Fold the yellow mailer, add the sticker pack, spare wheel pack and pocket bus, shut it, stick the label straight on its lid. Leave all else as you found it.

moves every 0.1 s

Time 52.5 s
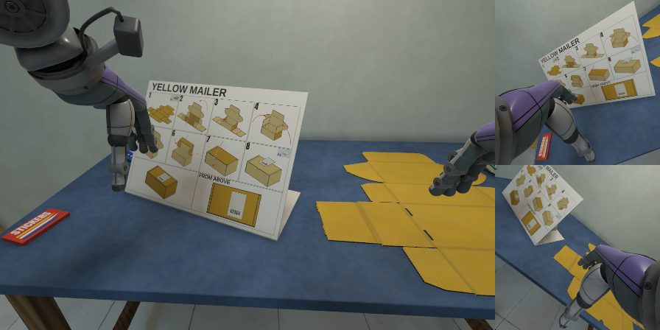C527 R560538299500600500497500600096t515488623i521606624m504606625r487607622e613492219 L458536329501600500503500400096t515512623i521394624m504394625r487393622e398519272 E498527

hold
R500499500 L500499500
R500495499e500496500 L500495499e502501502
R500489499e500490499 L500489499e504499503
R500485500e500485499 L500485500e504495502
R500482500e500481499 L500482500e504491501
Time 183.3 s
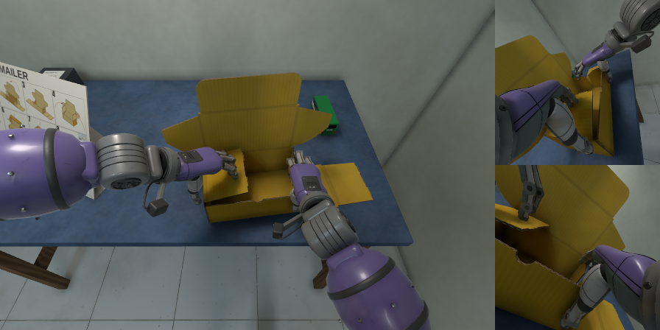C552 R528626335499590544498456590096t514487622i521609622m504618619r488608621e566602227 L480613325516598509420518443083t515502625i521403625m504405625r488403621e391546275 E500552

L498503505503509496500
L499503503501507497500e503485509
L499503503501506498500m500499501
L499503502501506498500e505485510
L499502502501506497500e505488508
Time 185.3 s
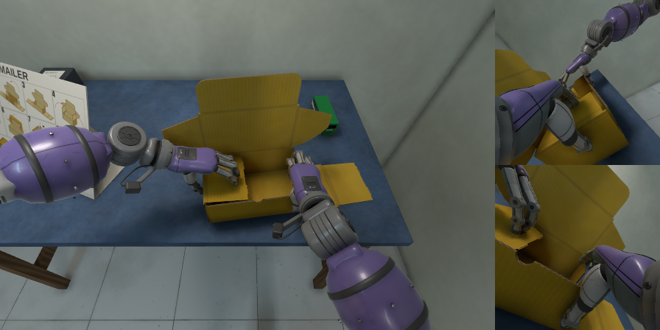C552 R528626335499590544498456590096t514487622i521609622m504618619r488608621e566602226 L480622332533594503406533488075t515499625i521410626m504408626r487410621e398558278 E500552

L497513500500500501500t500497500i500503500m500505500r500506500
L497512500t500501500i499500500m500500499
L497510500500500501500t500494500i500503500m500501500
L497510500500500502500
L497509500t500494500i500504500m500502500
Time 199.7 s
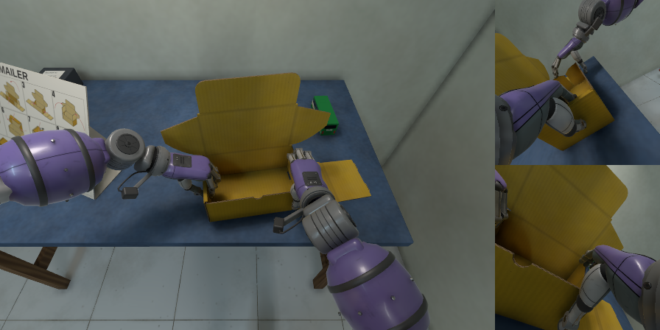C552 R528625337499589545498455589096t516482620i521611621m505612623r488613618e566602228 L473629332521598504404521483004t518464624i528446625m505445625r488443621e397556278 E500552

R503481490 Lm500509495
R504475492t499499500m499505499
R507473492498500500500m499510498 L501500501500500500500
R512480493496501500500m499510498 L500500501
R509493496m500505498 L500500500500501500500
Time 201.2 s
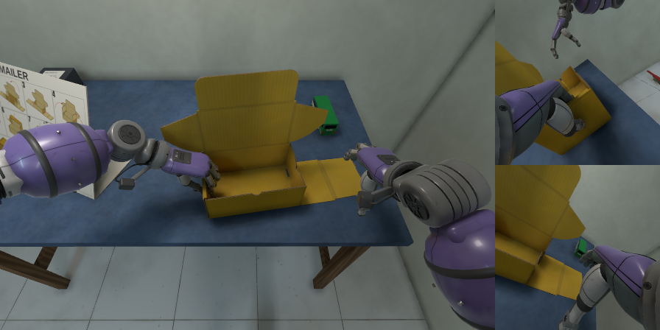C552 R560608323501599514504486599096t515481620i521612621m504612622r488613618e590591230 L472629334521598501402521494003t516463623i522445625m505445625r488445621e400557280 E500552

R543521505492500500500 L500500503500505500500
R543526509494499500500 L499502502
R542528509495499500500 L500505501500501500500
R541527508495499500500
R541526508495499500500
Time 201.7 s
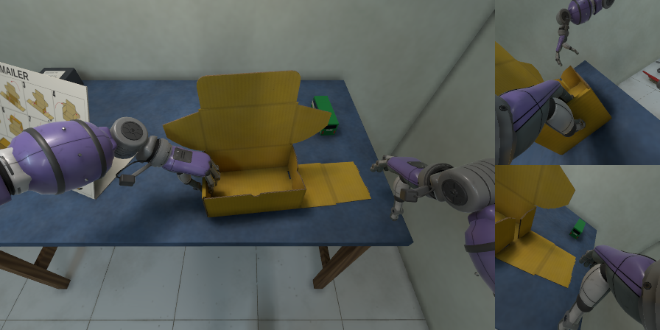C552 R583622327500600502501498600096t515481620i521612621m504612622r488613618e599584229 L472629335521598501402521498003t516463623i522445625m505445625r488445621e402558281 E500552

R529518507497499500500
hold
hold
L500504499t500472487
hold
Rt500501500i499499501m500496500r500499500
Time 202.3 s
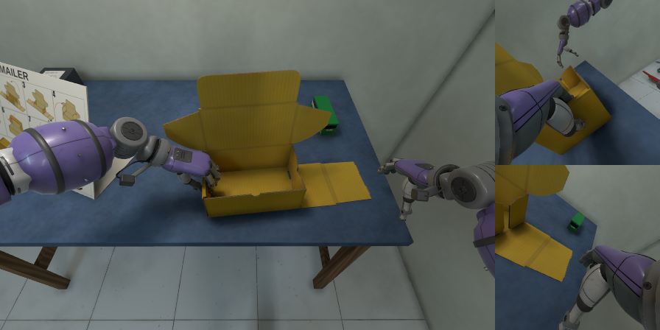C552 R588625328500600500501500600096t515481620i521612621m504612622r488613618e601582230 L472629335521598501402521498003t516463623i522445625m505445625r488445621e402558281 E500552

Rt500502501i497498502m500478499r500484503
Rt500504502i495496502m500445482r500454496
Rt500506503i495495502m502441459r501435468
Rt500504502i497496501m502463459r502449451
Rm502488477r502478460
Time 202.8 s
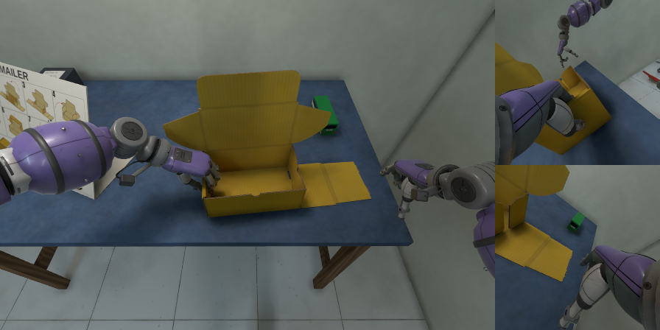C552 R588625328500600500501500600075t515487623i515607623m506546585r489544588e601582230 L472629335521598501402521498003t516463623i522445625m505445625r488445621e402558281 E500552

Rm500498493
Rm500499495r501499493
Rr500501495
hold
Lt499473488r500502499
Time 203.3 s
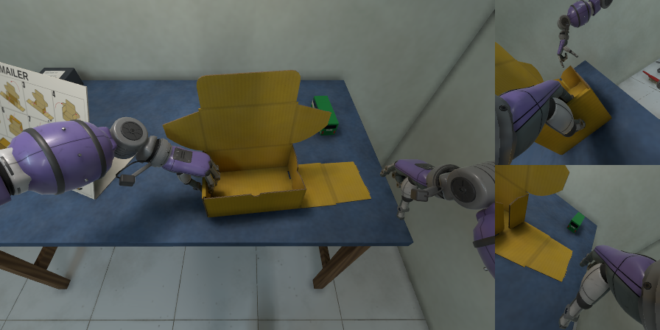C552 R588625328500600500501500600072t515487623i515606623m506544575r490541566e601582230 L472629335521598501402521498003t516463623i522445625m505445625r488445620e402558281 E500552

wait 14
Lt498473488i498518492
hold
hold
hold
hold
hold
hold
hold
hold
hold
hold
hold
R501502504500499500500t500503501i500490502 L500503499500499500500
R501504507500497500500t500509502i500484502 L500503499500498500500
R501505509500496500500t500511501i500483501 L500504500500497500500
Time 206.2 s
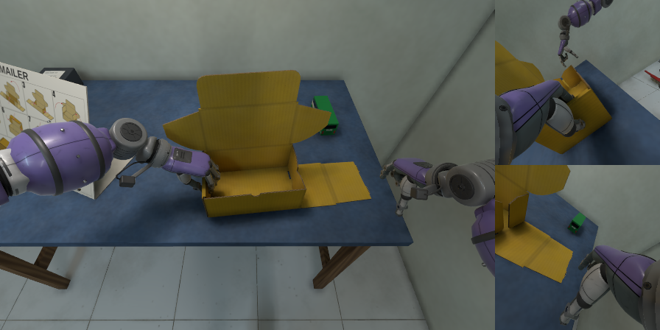C552 R588626330500600500498500600060t515494625i515592625m506544575r490541566e601582232 L472629335521598501402521495003t516463623i523445625m505445625r488445621e402558281 E500552

R500505508500497500500t500511500i500487500 L500504500499497500500
R500504508500497500500t500510500i500488500 L499504500500496500500
R500505508500496500500t500512500i500487500 L499504500500496500500
R501505509500496500500t500512500i500488500 L499504500500496500500
R501505509500497500500t500511500i500495500 L499504500500497500500
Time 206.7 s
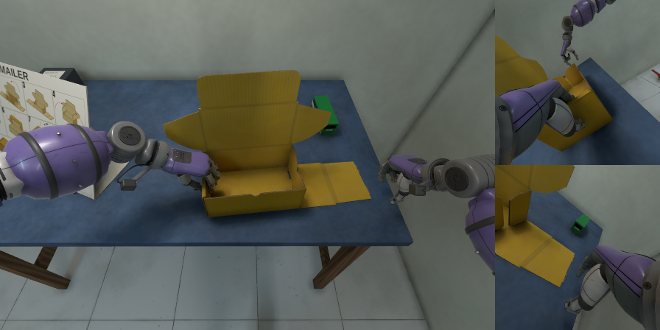C552 R588629335500600500491500600031t515512624i515573625m506544575r490541566e600582236 L472629335521598503403521489004t515463623i523445625m505445625r488443621e400558280 E500552

R500504509500497500500t500510500i500496500 L499504500500498500500
R500504508500497500500t500510500
R501504509500497500500t500501499i500495499m500500499
R500505509500496500500t501511498i502485497m500500497r500500498
R500505509500496500500t500503500i499500500m501500500r500499500
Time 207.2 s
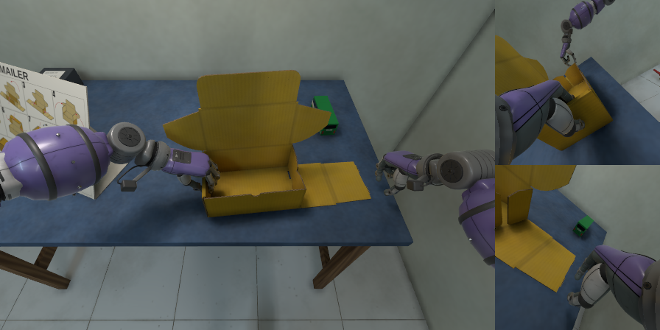C552 R589631339500600500485500599013t515525623i516562624m506543573r490540565e600582241 L472629335521598503403521488004t515463623i523445625m505444625r488443621e400558279 E500552

R500505508500497500500t500510499i500494499m500500499r500500499
R501505508500497500500t500498501i499507501m500500502r500500501
R501504508501497500500t500497501
R500503505m500500501
R499501502500499500500
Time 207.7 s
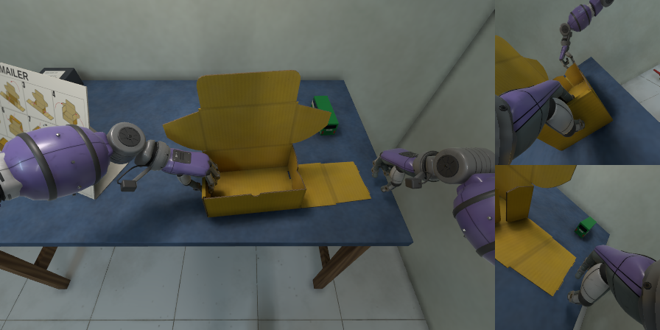C552 R589633342500600500480500598017t515524625i515569625m506543574r490540566e598582245 L472629335521598503403521488004t515463623i523445625m505444625r488443621e400558279 E500552

hold
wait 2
R501500499 L500504501 B500500501
R503500496500501500500 L501504500 B501498504
R504501492500502500500 L503504500500502500500 B502496509
R506501489500503500500 L505504500500503501500 B503494513
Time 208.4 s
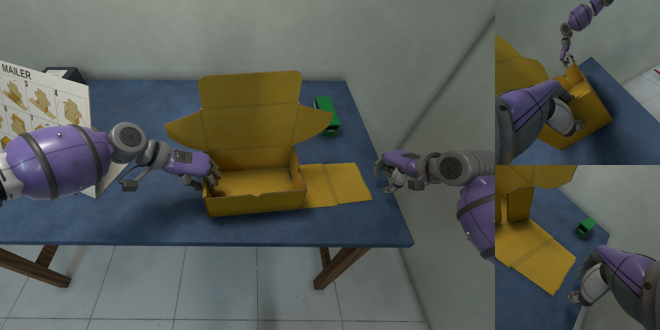C552 R590633341500600500481500598018t515524625i515569625m506543574r490540566e600582243 L473629335521598503403521489004t515463623i523445625m505444625r488443621e401558280 E500552

R508501486500504500500 L506504500500503501500 B504493517
R508500484499504500500 L507504499500503500500 B505492519
R508501484499504500500 L507504499499504500500 B505492519
R507501484500504500500 L507504499499504500500 B505491519
R507500485500503500500 L506503500500503500500 B504492518
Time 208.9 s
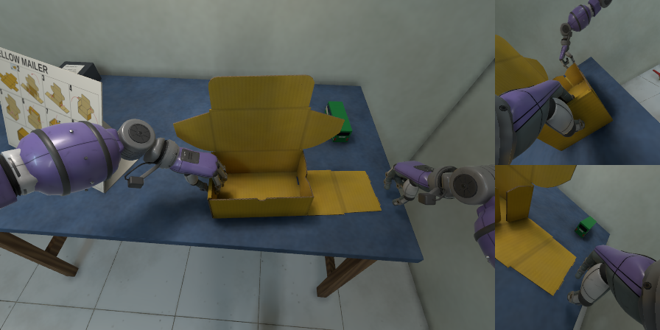C552 R594633332500600500489500599018t515524625i515569625m506543574r490540566e602580234 L477629334521598500402521496004t515463623i523445625m505444625r488443621e403559282 E500552

R506500487500503500500 L505503500500503500500 B503494515
R504500489 L504504499t500473488m500510495r500505498 B503495512
R502501494500501500500 L502504499500501500500 B502497508
R501501498
hold
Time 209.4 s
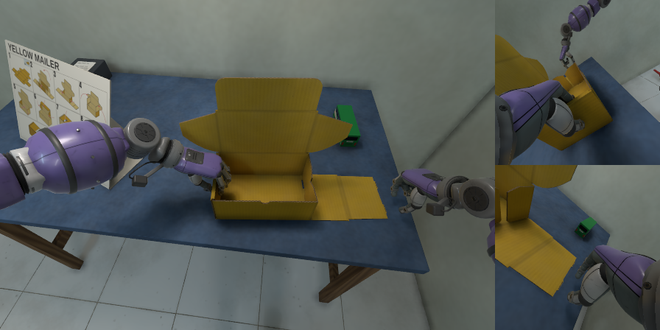C552 R596633327500600500492500600018t515524625i515569625m506543574r490540566e603580229 L479629333521598500402521500004t515464623i523445625m505444625r487443621e405559283 E500552

hold
hold
hold
R500501501 L500501501
R500503502 L500502501
R499509502499499500500 L500504501
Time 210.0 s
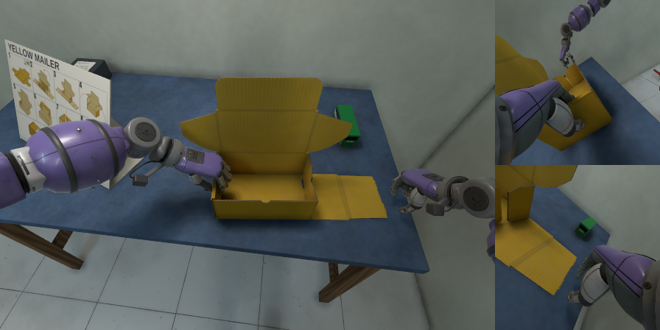C552 R596634327500600500492500600018t515524625i515569625m506543574r490540566e603580229 L479629334521598500402521500004t515464623i523445625m505444625r487443621e405559283 E500552

R497513501499498500500
R496515500499497500500 L499505501
R496515500499497500500
R495509501499497500500
R494503501500497500500
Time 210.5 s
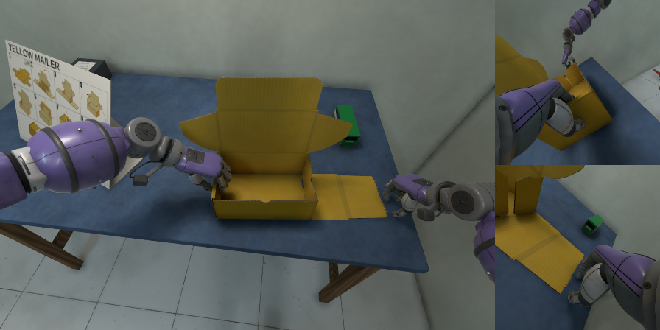C552 R594640328500600499487501599018t515523625i515569625m506543574r490540566e602581231 L479629334521598500402521500004t515464623i523445625m505444625r487443621e405559283 E500552

R493503500500496500500
R493503500499496500500
R495503500i499501501
Ri500502501
hold
R498503499 Lt501473488r501506497
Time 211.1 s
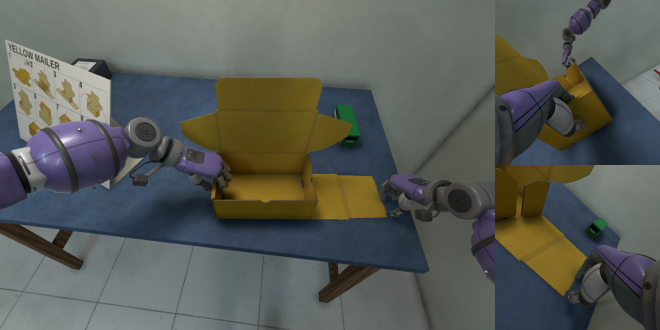C552 R592640328501600499483501598017t515523625i515568625m506543574r490540566e602581232 L479629334521598500402521500004t515464623i523445625m505444625r487443621e405559283 E500552

Ri500503501
R497503499
R496503499500499501500i501504501
R496502499505499502500
R497501498510500502500 L500504500
R497500497511500502500
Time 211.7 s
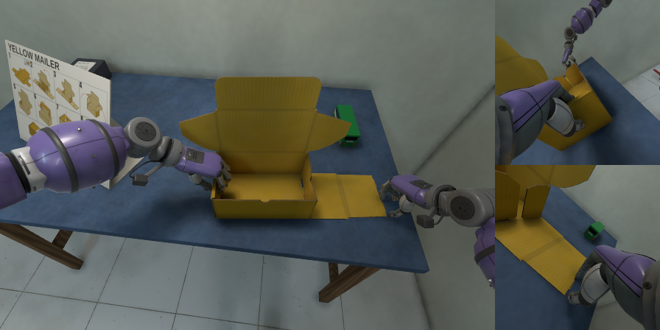C552 R592639328499600507483493598020t515523625i514571626m506543574r490540566e602581228 L479629334521598500402521499004t515464624i523446625m505445625r488444621e405559283 E500552

R497501497510501503500
R496501499509503504500
R496502499506506504500t501502500i501500500
R496502499503511505500
R497502500500515506500i501499500
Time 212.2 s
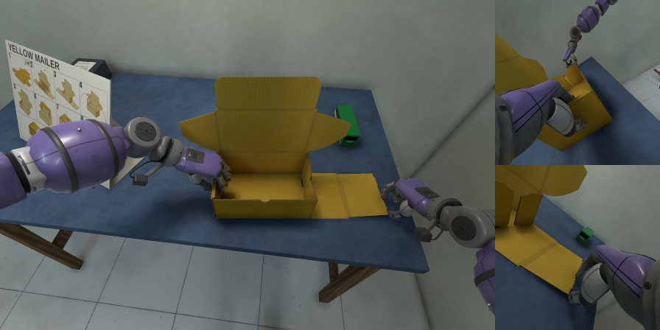C552 R591639327495598520494480598018t514525624i515572626m506543574r490540566e597585221 L479629334521598500402521499004t515464624i523446625m505445625r488444620e405559283 E500552

R499502500498515507500t502500500
R501501501497513509500
R501501501496509511500t505499500
R500500502494504512500i499499500
R499498502495499512500t506499500i499499499
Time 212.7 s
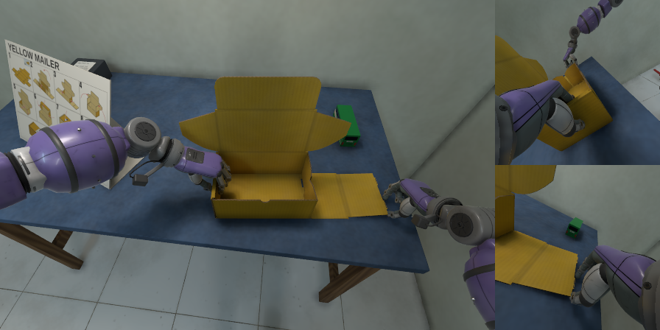C552 R591639327482597515516488598018t511525624i515571626m506543574r490540566e592589222 L479629334521598500402521499004t515464624i523446625m505445625r488444620e405559283 E500552

R498497501496496512500t507499500
R497496501497494512500t508499500
R496493501496493511500t509499500
R495485499495492507500t507499500
R494478496495492503500t504505500i501495499m500500499r500500499
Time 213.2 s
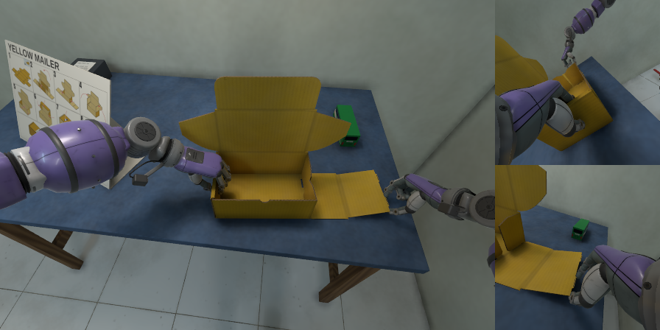C552 R591636327464593506507496600018t513524623i515570625m506543574r490540566e600583227 L478629334521598500402521499004t515464624i523446625m505445625r488444620e405559283 E500552

R491474497497495500500t502511499i502489498m500500497r500500497
R490475499498498499500t502516497i502484496
R493485500t501511497i501489497m500500497r500500497
Rt500501500i500499500m500500497r500500497
R500500500500500500500t499494502i499506502m500500497r500500497
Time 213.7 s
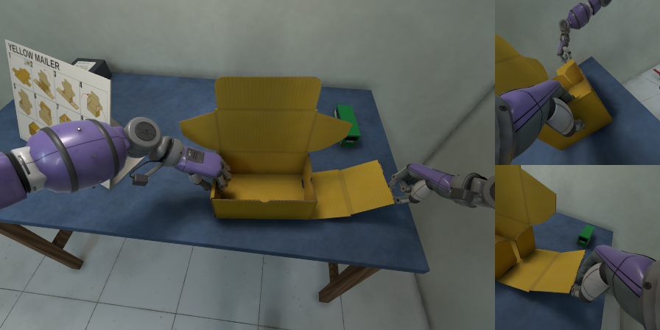C552 R587625326464593500501500600000t516538621i517556622m507543570r490540562e603580228 L479629334521598500402521499004t515464624i523446625m505445625r488443621e405559283 E500552

Rt500491502i499508502m500500497r500500497
Ri499507502m500500497r500501498
Rt500495501m500501499r500501500
R498498501t500496501i500504501m500500501r500501501
R490488501500500499500m500500503r500500503
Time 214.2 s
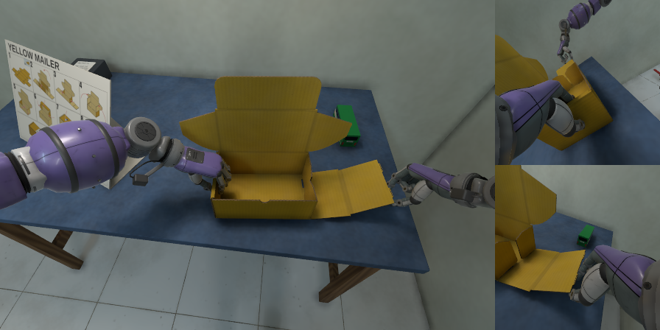C552 R587625326464593500501500600012t515528624i515565625m507544567r490541560e603580227 L479629334521598500402521499004t515464624i523446625m505445625r488444620e405559283 E500552

R481477501500500497500t500497500i500503500m500500504
R475473500500500496500t500498500r500499503 Lt502472487i497517492r501505498
R472474499500500496500m500500502e499501505
R470475498500500495500m500500502r500500502e497503508
R469477498500500495500
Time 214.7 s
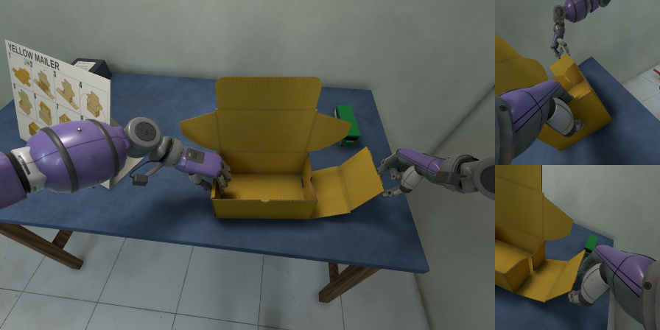C552 R574611326471596501502500600016t515526624i515569625m507543571r490541564e604579229 L479629334521598500402521500004t515464623i521446625m504445625r488443621e405559283 E500552

R468480496499500494500r500500501
R467481495499499493500t500501500i500497500
R466484494500499492500t500503500i500496500m500500499r500500499
R464487494500500492500t500498501i500501501m499500502r500500502
R463490494499500491500i500502500
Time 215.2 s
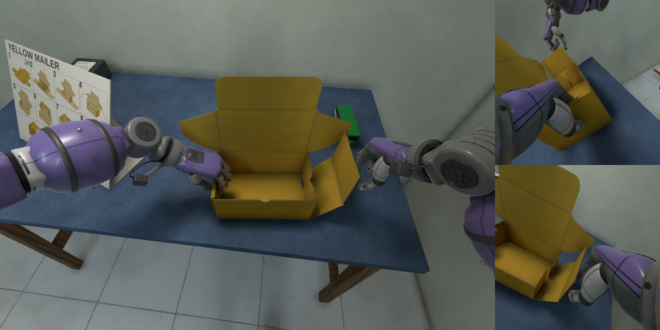C552 R556602323485599501502500600014t515527624i515568625m506543572r490541564e600582238 L479629334521598500402521500004t515464623i521445625m504445625r488443621e405559283 E500552

R462492495499499491500t500497500i500502500m500500502
R463496495500499493500i500501500
R463501494500500495500
R463505494500500496500
R464507494500500497500i500499500
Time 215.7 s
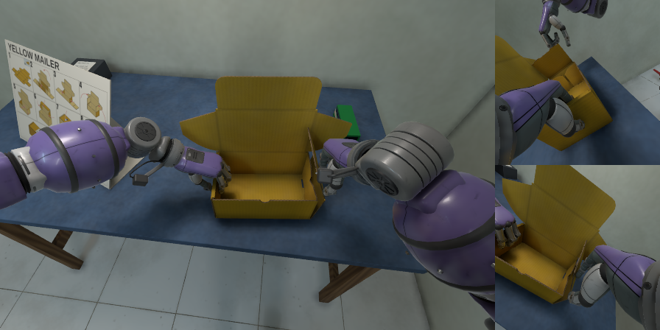C552 R536600319497600500502500600019t515524624i515571626m507543574r490541566e588588252 L479629334521598500402521500004t515464623i521445625m504445625r488443621e405559283 E500552

R464510494499500497500
R468512494
R479509496i500498499
R493504499500499500500
hold
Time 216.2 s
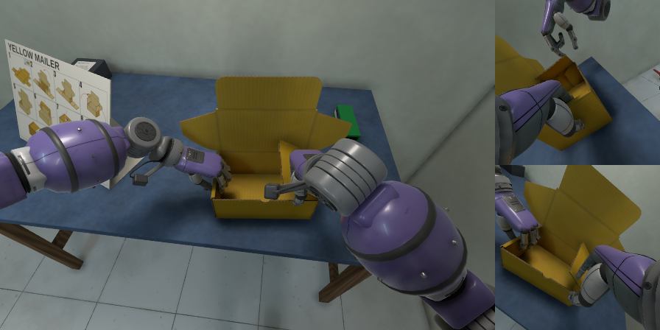C552 R524604317500600500502500600018t515524624i515570625m507543574r490541566e578593255 L479629334521598500402521500004t515464623i521445625m504445625r488443621e405559283 E500552

Ri501499500
hold
hold
Rt500499501i500502501m500500501
Rt500491502i500510502m499501511r500499505
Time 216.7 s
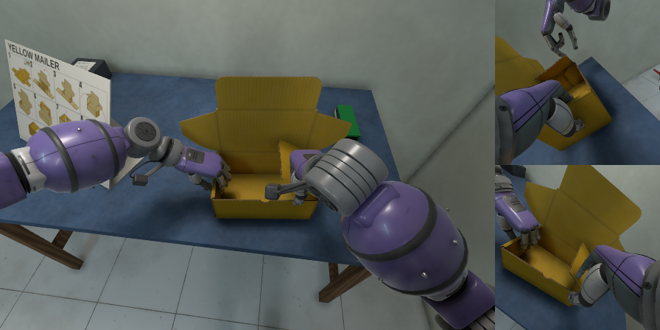C552 R524604317500600500501500600018t515523624i515570625m507543574r490541566e578592255 L479629334521598500402521500004t515464623i521446625m504445625r488443621e405559283 E500552

Rt500479502i502522502m498510532r499501525
Rt501473499i503529499m497538546r498527549
Rt501474497i503522498m498559536r498555548
Ri502513498m500550516r499561525
Ri503507498r500534504
